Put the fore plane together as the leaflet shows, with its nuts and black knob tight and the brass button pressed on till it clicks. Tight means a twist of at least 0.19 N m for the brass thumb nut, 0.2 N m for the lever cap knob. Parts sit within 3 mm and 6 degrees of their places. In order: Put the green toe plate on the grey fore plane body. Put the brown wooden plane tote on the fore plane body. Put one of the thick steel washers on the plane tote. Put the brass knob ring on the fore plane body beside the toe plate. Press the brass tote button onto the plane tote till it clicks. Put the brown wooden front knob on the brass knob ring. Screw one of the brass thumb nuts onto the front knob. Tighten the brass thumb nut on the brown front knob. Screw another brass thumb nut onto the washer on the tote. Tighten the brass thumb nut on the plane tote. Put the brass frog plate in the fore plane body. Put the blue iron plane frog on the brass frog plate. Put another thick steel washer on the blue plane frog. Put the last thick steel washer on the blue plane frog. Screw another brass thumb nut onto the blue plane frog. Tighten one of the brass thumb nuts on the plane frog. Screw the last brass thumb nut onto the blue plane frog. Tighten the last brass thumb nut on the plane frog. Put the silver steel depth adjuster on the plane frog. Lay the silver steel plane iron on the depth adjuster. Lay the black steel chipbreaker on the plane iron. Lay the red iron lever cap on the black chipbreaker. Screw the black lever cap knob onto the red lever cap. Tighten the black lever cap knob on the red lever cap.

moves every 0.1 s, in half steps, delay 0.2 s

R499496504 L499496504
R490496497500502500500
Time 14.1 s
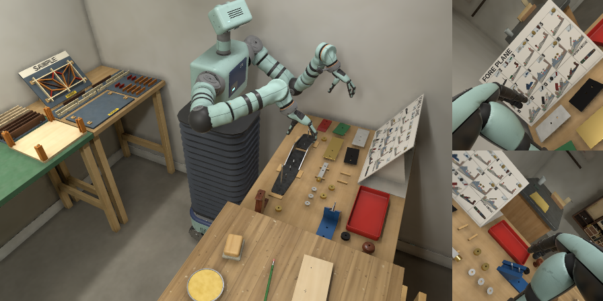C539 R563694507500600500589500454081t513490603i518589604m503590605e473660492 L625702595500600500411500546081t513510603i518411604m503411605e581717643

R479498488500508500500
R461500475500514500500
R446500464500520500500
R432500454500524500500
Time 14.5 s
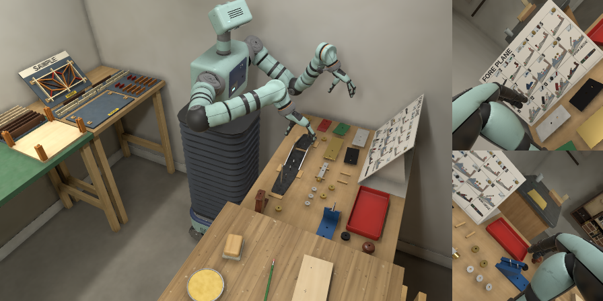C539 R559694503500600500586500449081t513490603i518589604m503590605e467659492 L625702595500600500411500546081t513510603i518411604m503411605e581717643

R422502447500528500500
R416504443499530502500
R418502444499530502500
R427502448500526500500 L499498504
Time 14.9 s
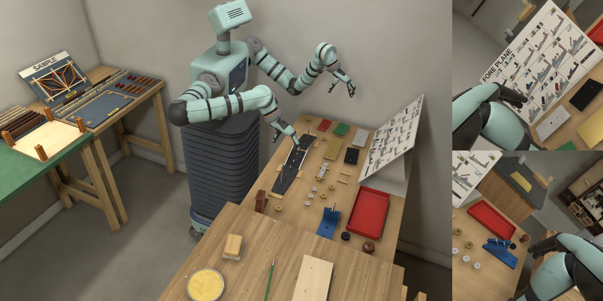C539 R543695491500600501574500433081t513490603i518589604m503590605e451653497 L625702595500600500411500546081t513510603i518411604m503411605e581717643

R434502454500524500500
R444500461498520501500
R454498470498516501500
R467498478499514502500
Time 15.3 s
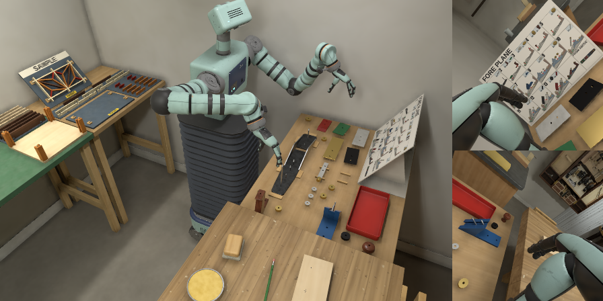C539 R527696479500600500559500419081t513490603i518589604m503590605e439646504 L625702596500600500411500546081t513510603i518411604m503411605e581717643

R477498485500510500500
R485498494
hold
hold
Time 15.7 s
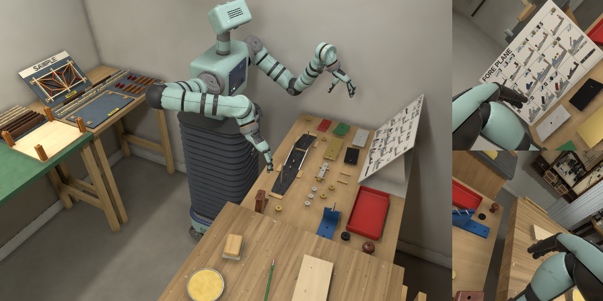C539 R523697475501600500554500416081t513490603i518589604m503590605e436644507 L625702595500600500411500546081t513510603i518411604m503411605e581717642

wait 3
R499494504
R498494506
hold
hold
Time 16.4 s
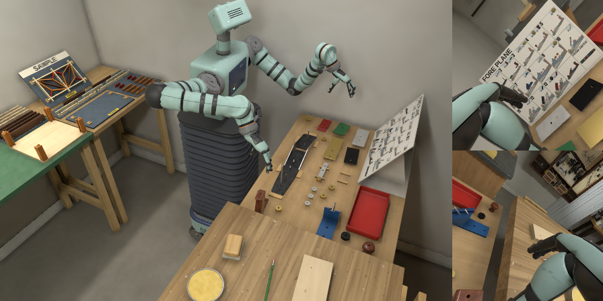C539 R523696476500600500554500416081t513490603i518589604m503590605e436644507 L625702595500600500411500546081t513510603i518411604m503411605e581717643

hold
hold
Li501500500
Li502500500m501500500
Lm502500500
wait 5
B500495500
B501486499
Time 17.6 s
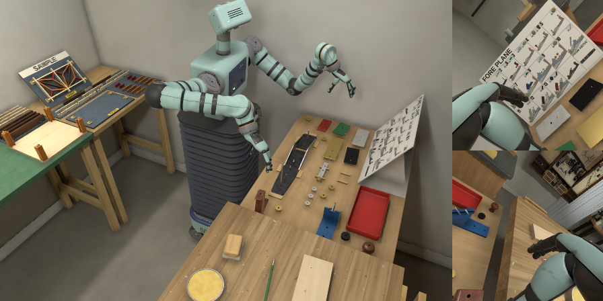C539 R523696476500600500554500416081t513490603i518589604m503590605e436644507 L625702595500600500411500546081t513510603i520411604m505411605e581717643

B502476499
B503466498
B503457497
B504449497
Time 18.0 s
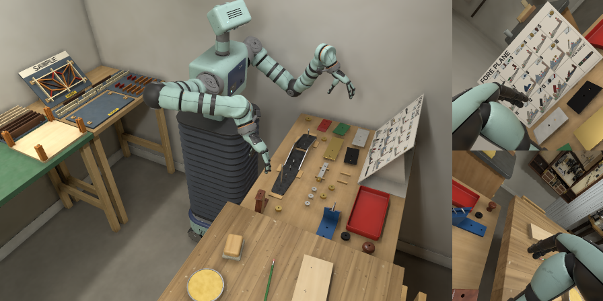C539 R520696470500600500554500416081t513490603i518589604m503590605e432644498 L622702590499600500411500546081t513510603i520411604m505411605e577717633

B504443497
B505438497
B505436496
B505435496
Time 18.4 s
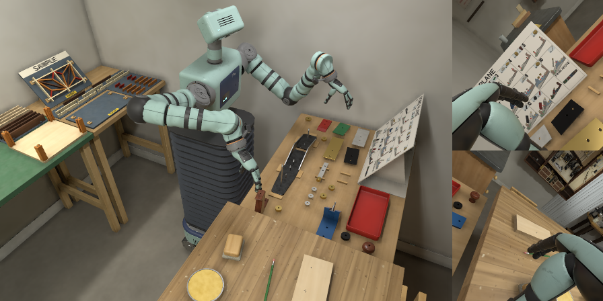C539 R507696444500600500553500415081t513490603i518589604m503590605e421644476 L611702562500600500412500547081t513510603i520411604m505411605e567717609

B505436496
B504438497
B504442497
B504448497
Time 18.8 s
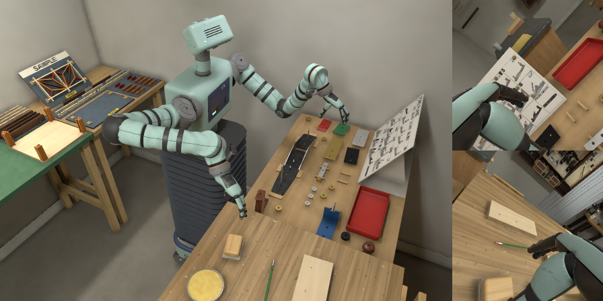C539 R495697420500600501552500415081t513490603i518589604m503590605e408644451 L600702537500600501412500548081t513510603i520411604m505411605e556717582

B503456497
B502465498
B502475499
B502485499
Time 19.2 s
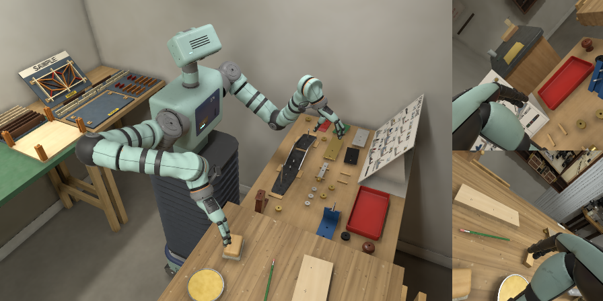C539 R485697399501600501552500414081t513490603i518589604m503590605e399644433 L591702516500600501413500549081t513510603i520411604m505411605e548717564

hold
hold
R500494506
hold
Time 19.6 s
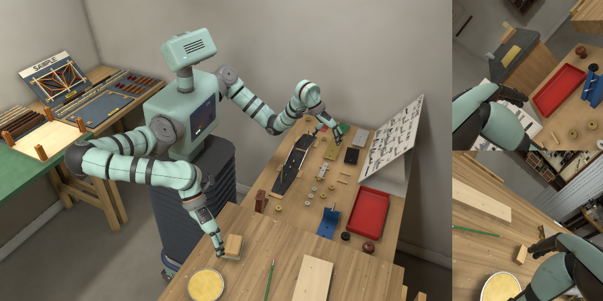C539 R482697395500600501551500414081t513490603i518589604m503590605e397644429 L589702511500600500413500549081t513510603i520411604m505411605e546717560

hold
hold
hold
hold
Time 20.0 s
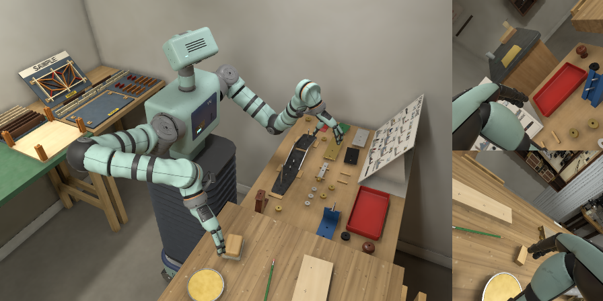C539 R482696395500600500551500414081t513490603i518589604m503590605e397644429 L589702511500600500413500549081t513510603i520411604m505411605e546717560

hold
hold
Le493502490
L498496501e475506470
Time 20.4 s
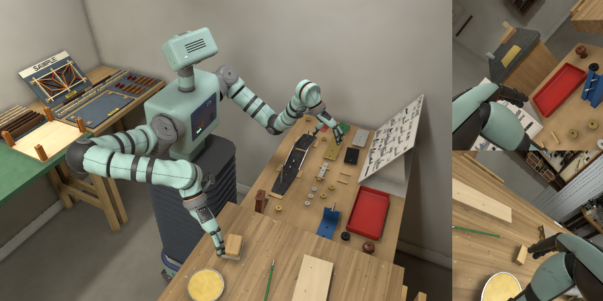C539 R483696395500600500551500414081t513490603i518589604m503590605e397644429 L589702511500600500413500549081t513510603i520411604m505411605e546717560

Le456506448
Le445502437
Le441496431
Le438488433
